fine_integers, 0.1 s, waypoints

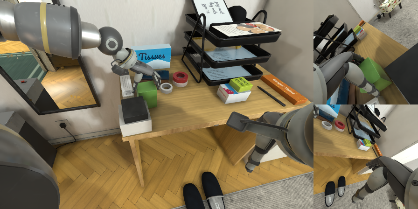R 577 -44 896, 0 0 -100, 100 0 0, 81, tips 13 -10 103, 18 89 104, 3 90 105, -11 90 102, -24 88 86. L 677 303 822, -2 2 -100, -76 65 3, 81, tips 13 9 104, 18 -86 105, 3 -89 105, -10 -89 102, -24 -87 86. Camera 353 44 1155, 59 38 -71, 55 -84 0
57723,-4385,89613,22203,22217,31,8060,1253,-1035,10329,1775,8899,10427,330,8962,10528,-1055,8990,10218,-2367,8784,8576,67704,30338,82213,13119,-28469,-423,8060,1267,855,10388,1770,-8631,10496,302,-8878,10532,-1033,-8869,10230,-2363,-8742,8601

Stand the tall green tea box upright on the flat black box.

57707,-4383,89599,22217,22216,-8,8060,1252,-1034,10329,1776,8898,10428,330,8961,10529,-1056,8989,10218,-2368,8783,8577,67718,30330,82327,13104,-28420,-384,5985,1276,-434,10450,1768,-7516,10534,305,-7562,10532,-1031,-7615,10230,-2359,-7942,9056
